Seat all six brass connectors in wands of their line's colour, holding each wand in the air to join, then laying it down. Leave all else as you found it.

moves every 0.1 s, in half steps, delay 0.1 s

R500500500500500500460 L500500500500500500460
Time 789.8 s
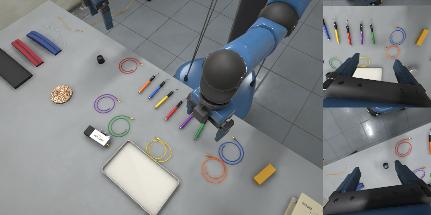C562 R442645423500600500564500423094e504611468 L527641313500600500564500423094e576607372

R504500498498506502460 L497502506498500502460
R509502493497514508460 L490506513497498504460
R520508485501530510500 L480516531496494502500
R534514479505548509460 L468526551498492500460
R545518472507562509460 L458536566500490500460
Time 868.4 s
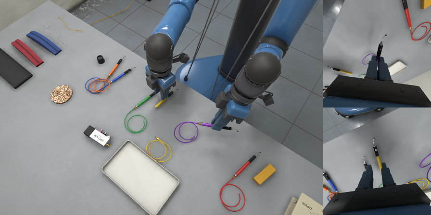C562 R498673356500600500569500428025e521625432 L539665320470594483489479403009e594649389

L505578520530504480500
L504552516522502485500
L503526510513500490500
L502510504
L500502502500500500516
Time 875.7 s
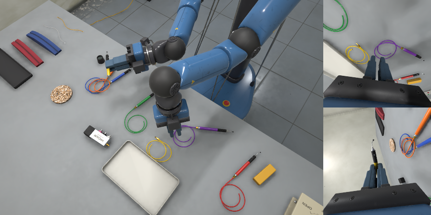C562 R451649371402512482513599501009e530645458 L507668318515597483596490525013e560629375

R500500500 L457518494478424501500
R500500500 L467522496482444502500
L479522497488466502500
L492516499494484501500
hold
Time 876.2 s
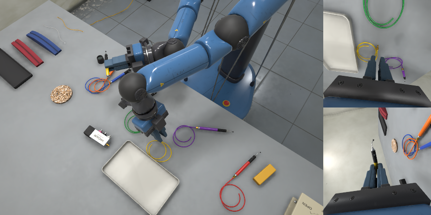C562 R451648371402510482510599501009e530645459 L496673316527594479563499578013e547614371

hold
L500498500
hold
L500502500
L502512502
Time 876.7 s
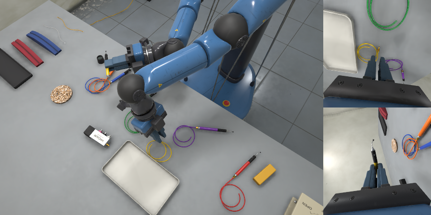C562 R451648371402510482510599501009e530645459 L496674316527594479562500578013e547614372

L502520502
L500526502
L500524502
L500518502
L500510500
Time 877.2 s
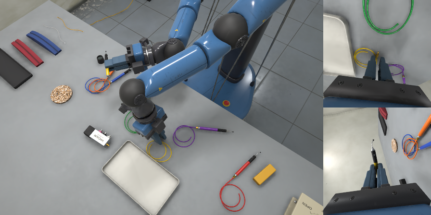C562 R451648371402510482510599501009e530645459 L496679316527594479562499578013e547614372

L500504500498500502500
hold
L500502500500500500500
hold
L500502500500500500487
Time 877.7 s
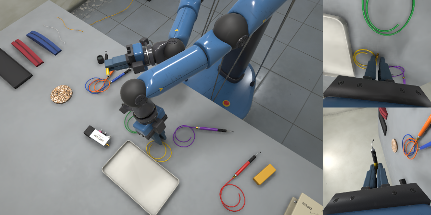C562 R451648371402510482510599501009e530645459 L496680316527594479562500578012e547615372

hold
hold
hold
hold
hold
hold
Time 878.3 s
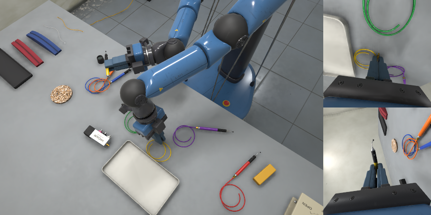C562 R451648371402510482510599501009e530645459 L496680316526594478562501578005e547615372

hold
R507500491 L502492500
R518500480 L502476502
R533498461 L502452500
R547498445502500500500 L500432500
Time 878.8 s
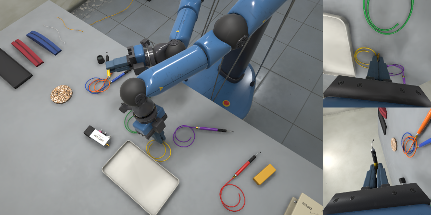C562 R453649368402510482510599501009e531644455 L496676316526594478562500578005e548616372

R551498441 L496416502502502500500
R547500445 L491412507502508500500
R533500461 L474414519502522500500
R519498477 L454424534502536500500
R507500491 L434444549500552500500
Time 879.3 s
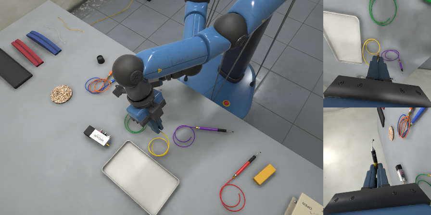C562 R464648355402510482510599502009e533638445 L493656318524594477569500573005e546614373

L419464559500562502500
L421482559498562500500
L432494549498554500500
L452500534498538500500
L470500520498524500500
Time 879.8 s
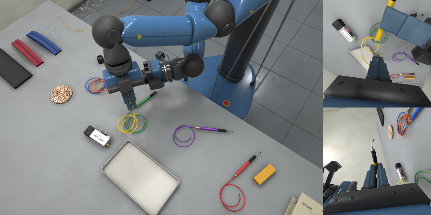C562 R465648354402511482510599502009e533637444 L472647333508594468597500525005e539611383

L485500510
hold
L500498500500500500500
hold
hold
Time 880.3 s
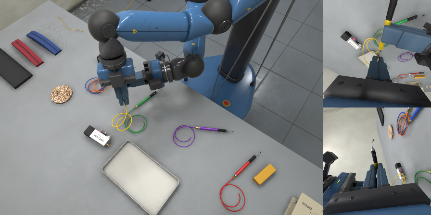C562 R465649354402511482510599502009e533637444 L470647335506594466598500517005e538611384

hold
hold
hold
hold
hold
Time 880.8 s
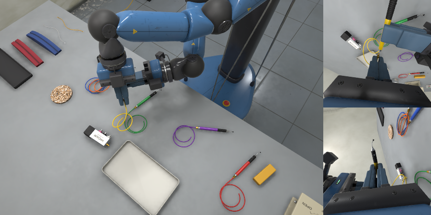C562 R465649354402511482510599502009e533637444 L470647335506594466598500517005e538611384

hold
hold
hold
L503500506498498500500
L501502510498496500500
L500500512
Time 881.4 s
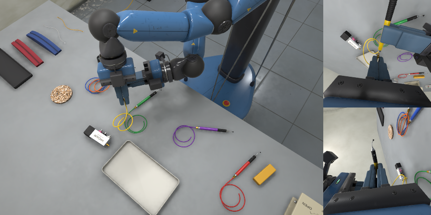C562 R465649354402511482510599502009e533637444 L470648336506594466598500519005e538611384

L498498512
L498500516
L497500523502500500500
L495500527504502499500
L494500531506504499500
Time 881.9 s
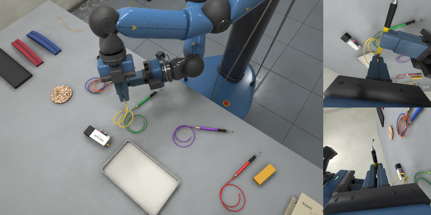C562 R465649355402511483510599502009e533637444 L469648339507593465598501520005e538612386

L495500527
L498500516
L501500504
L503500496502500500500
L503500490500498500500
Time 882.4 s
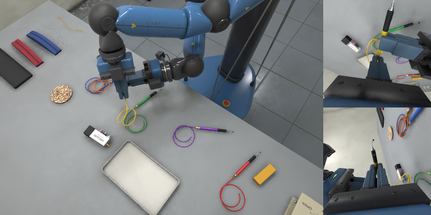C562 R465649354402511483511599502009e533637444 L469647340506594466598500519005e538612386

L503500490
L503500492
L501500494
hold
hold
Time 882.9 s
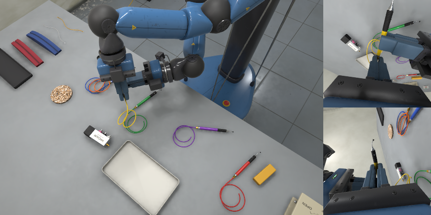C562 R465649354402511482511599502009e533637443 L469647339507594467598500519005e538612386

hold
hold
hold
hold
hold
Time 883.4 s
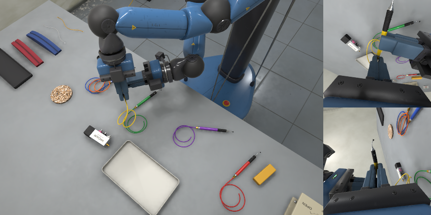C562 R465649354402511482511599502009e533637443 L469647339507594467598500519005e538612386

hold
hold
L501500496496500501510
L501500496496500501508
hold
hold
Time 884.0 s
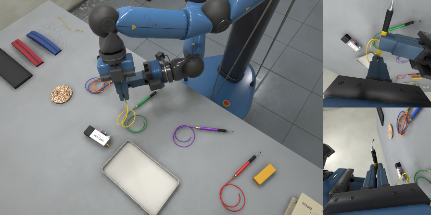C562 R465649354402511482511599502009e533637443 L469647339506594466598500519010e538612386

hold
hold
L500502502
hold
hold
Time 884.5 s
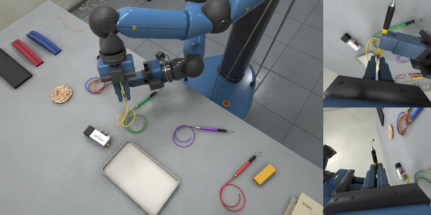C562 R465649354402511482510599502009e533637444 L470648339507593465598500519013e538612386

hold
L498500500
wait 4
L500500500500500500487
hold
hold
hold
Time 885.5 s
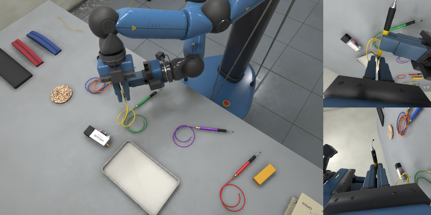C562 R465649354402511482510599502009e533637444 L469648339507593465598500519006e538612386

hold
hold
hold
hold
hold
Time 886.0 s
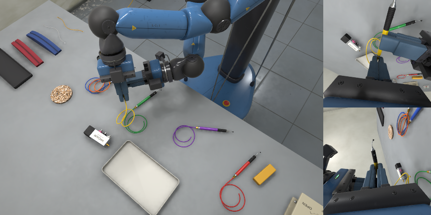C562 R465649354402511482510599502009e533637444 L469648339507593465598500519005e538612386

L501498504502502500500
L499498508
L498498516504502501500
L495498523504504501500
hold
hold
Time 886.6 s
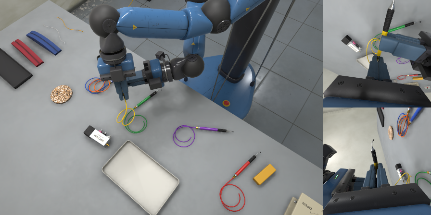C562 R465648355402510483510599502009e533637444 L469648340505594466598501517005e539613387

L501498504504500499500
L501498496502498500500
L503498492500498500500
L503498492
hold
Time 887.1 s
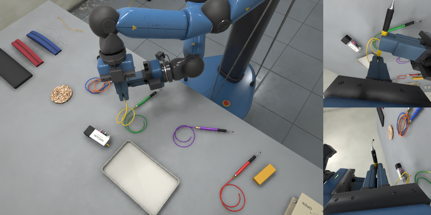C562 R465648354402511482510599502009e533637443 L469648339506594466598500518005e538613386

L501498496498498500500
hold
hold
L500498498498500500511
hold
hold
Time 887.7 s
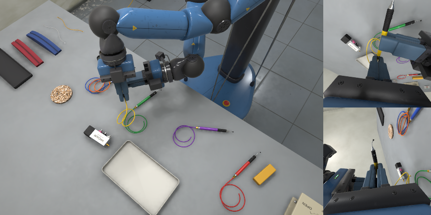C562 R465648354402511482510599502009e533637443 L469648339506594466598500518005e538612386

hold
hold
hold
L502494498
L505482491
L515480478
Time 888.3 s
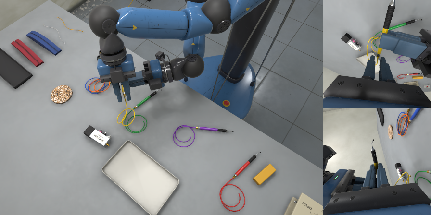C562 R465649354402511482510599502009e533637444 L470646338506594465598501519016e538612385

L529488462
L549496441
L567500423
L577502409
L583502407
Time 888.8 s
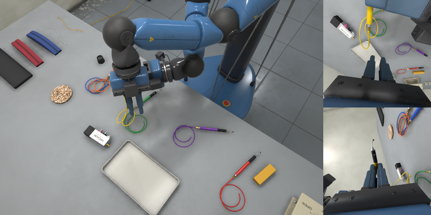C562 R465649354402511482510599502009e533637444 L484645320506594465598501518016e546617377

R500492500 L579502411
R498480502498500496500 L570502418
R493466507494502483500 L554500436
R483456512487506465500 L535500461
R476462519481510446500 L518500482
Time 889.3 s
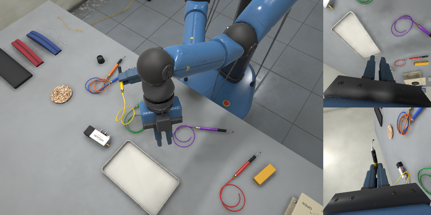C562 R464643355403519483520598499009e533638444 L500645302506594465598501518016e554620369

R471484524476516426500
R469504526477522416500
R471514526478528412500
R473514526482536412500
R475512527489540413500
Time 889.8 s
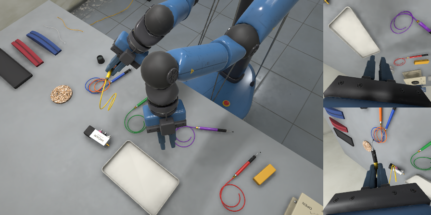C562 R456642362443581491579552467009e517627435 L501646300506594465598501518016e555620368

R480514529495542418500
R483520526500540425500
R490538517504532441500
R499566506503520463500
R506586499502510482500
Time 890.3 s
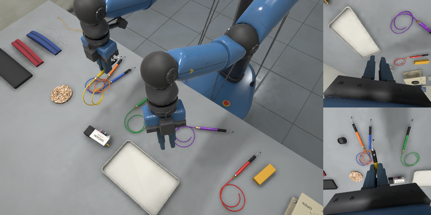C562 R452650367496600500581504441009e499612431 L501646300506594465598501518016e555620368

R511596494501504494500
R511598493
R511596491
R509578493
R507554495
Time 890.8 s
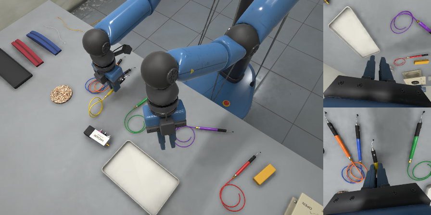C562 R455676366501600502579500439009e498612431 L501646300506594465598501519016e555620368

R504530498
R502510498
R502500500500500500516
R502500502500500500500
hold
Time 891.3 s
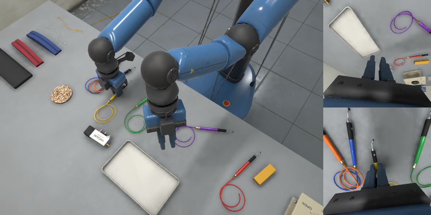C562 R455681365500600501579500439015e498611431 L501646300506594465598501519016e555620368

R500500500
hold
hold
hold
hold
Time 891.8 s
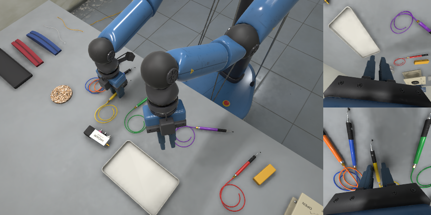C562 R455681365501600501579500439025e498611431 L501646300506594465598501519016e555620368

hold
R500486500 L500498500500500500524
R500470500
R500446500
R500428502
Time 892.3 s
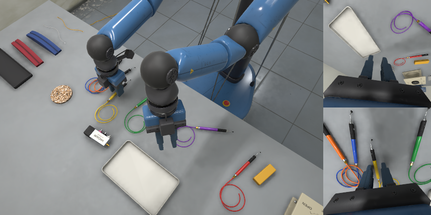C562 R455675365500600501579500439025e499612431 L501645300506594465598501519038e555620368

R500418502
R500422502500500500515
R500440500
R500462500
R500482500
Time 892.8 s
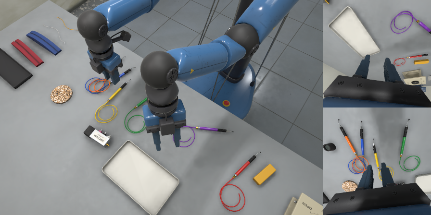C562 R455657365500600501579500439038e498611431 L501645300506594465598501519040e555620368

R500494500
hold
hold
hold
hold
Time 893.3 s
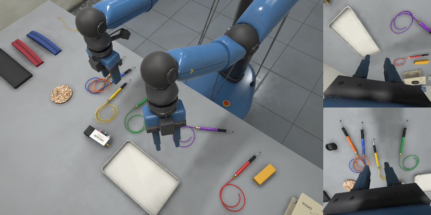C562 R455657365500600501579500439040e498611431 L501645300506594465598501519040e555620368

hold
hold
hold
